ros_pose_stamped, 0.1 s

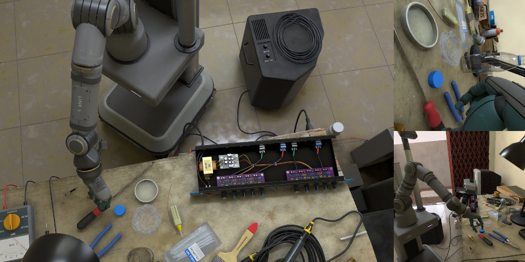R 526 247 748, 52 -12 -85, 24 97 0, 20, tips 13 17 104, 13 62 105, 6 36 62. Camera 464 552 1806, -25 -17 -95, -56 83 0
pose: {position: {x: 0.5261, y: 0.2469, z: 0.7477}, orientation: {x: 0.114, y: 0.954, z: -0.032, w: 0.275}}
gripper: {position: 0.0198}
thumb: {thumb_x: 0.0126, thumb_y: 0.0166, thumb_z: 0.1042}
index: {index_x: 0.0129, index_y: 0.0619, index_z: 0.1054}
middle: {middle_x: 0.0057, middle_y: 0.0362, middle_z: 0.0624}

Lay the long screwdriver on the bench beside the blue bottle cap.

pose: {position: {x: 0.5102, y: 0.2190, z: 0.7873}, orientation: {x: 0.115, y: 0.954, z: -0.033, w: 0.274}}
gripper: {position: 0.0286}
thumb: {thumb_x: 0.0126, thumb_y: 0.0109, thumb_z: 0.1042}
index: {index_x: 0.0129, index_y: 0.0684, index_z: 0.1054}
middle: {middle_x: 0.0057, middle_y: 0.0362, middle_z: 0.0626}
